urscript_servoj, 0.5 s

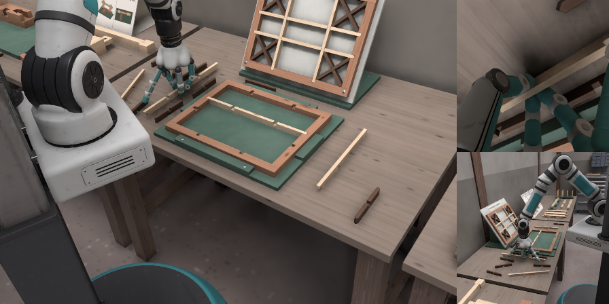R joints -46 37 112 1 30 112, 398 349 24, 0 1 -100, 39 -92 -1, 5, tips 0 -11 146, 106 -34 135, 6 8 146, -6 8 146, -106 -35 135. Torso joints 622. Base. Camera -15 -822 769, 33 70 -63, 87 -48 -8
servoj([-0.7969, 0.6499, 1.9621, 0.0152, 0.5235, 1.9556])
rq_move(247)
set_thumb([0.000, -0.011, 0.146])
set_index([0.106, -0.034, 0.135])
set_middle([0.006, 0.008, 0.146])
set_ring([-0.006, 0.008, 0.146])
set_little([-0.106, -0.035, 0.135])
set_torso([0.622])
set_base([0.000, 0.000, 0.0000])

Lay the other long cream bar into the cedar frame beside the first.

servoj([-0.6958, 0.4970, 2.0644, 0.0093, 0.5854, 1.6017])
rq_move(255)
set_thumb([0.000, 0.008, 0.133])
set_index([0.100, -0.032, 0.140])
set_middle([-0.005, -0.007, 0.134])
set_ring([0.005, -0.007, 0.134])
set_little([-0.100, -0.033, 0.140])
